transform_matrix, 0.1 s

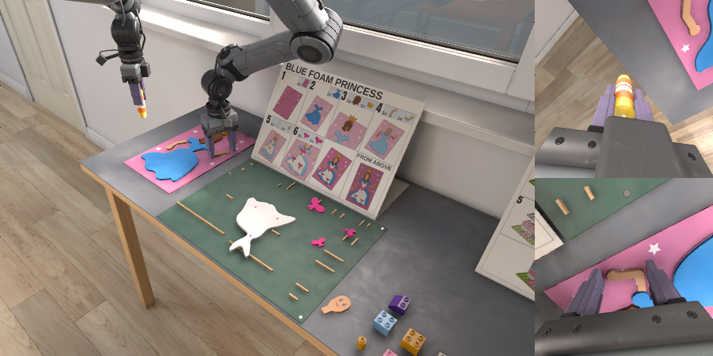R 257 -118 734, 0 0 -100, -79 61 0, 61. L 302 186 829, 0 1 -100, -94 -34 0, 26. Base. Camera -641 -607 1391, 75 28 -60, 36 -93 0
right matrix: -0.614 -0.789 -0.001 0.257 -0.789 0.614 -0.003 -0.118 0.003 -0.001 -1.000 0.734; gripper: 0.061
left matrix: 0.342 -0.940 -0.002 0.302 -0.940 -0.342 0.007 0.186 -0.007 0.000 -1.000 0.829; gripper: 0.026
base: 0.000 0.000 0.000

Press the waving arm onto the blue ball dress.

right matrix: -0.614 -0.789 -0.001 0.273 -0.789 0.614 -0.003 -0.122 0.003 -0.002 -1.000 0.738
left matrix: 0.342 -0.940 -0.002 0.302 -0.940 -0.342 0.007 0.186 -0.007 -0.001 -1.000 0.830; gripper: 0.015
